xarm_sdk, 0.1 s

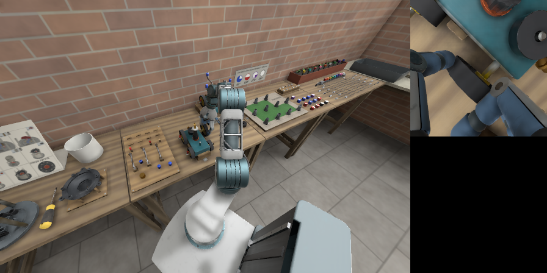R 389 -456 925, 12 23 -97, 89 -46 0, 92, tips 0 -55 158, -23 0 98, 0 56 158, -126 0 136. Base. Head -54 46. Camera -13 98 1557, 40 -56 -72, -81 -59 0
arm.set_servo_cartesian([388.6, -455.6, 925.3, 180.0, -14.8, 62.8])
arm.set_gripper_position(486)
arm.move_thumb(0.0, -54.7, 157.8)
arm.move_index(-23.4, 0.0, 98.4)
arm.move_middle(0.0, 56.1, 157.6)
arm.move_ring(-126.1, 0.0, 135.9)
base.move(0.0, 0.0, 0.0)
head.move(-54.2, 46.4)

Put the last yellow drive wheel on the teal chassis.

arm.set_servo_cartesian([391.7, -449.8, 926.2, 180.0, -14.8, 62.8])
arm.set_gripper_position(408)
arm.move_thumb(0.0, -42.7, 156.5)
arm.move_index(-23.4, 0.0, 98.3)
arm.move_middle(0.0, 35.8, 154.5)
arm.move_ring(-126.5, 0.0, 135.2)
base.move(-0.1, 0.0, 0.0)
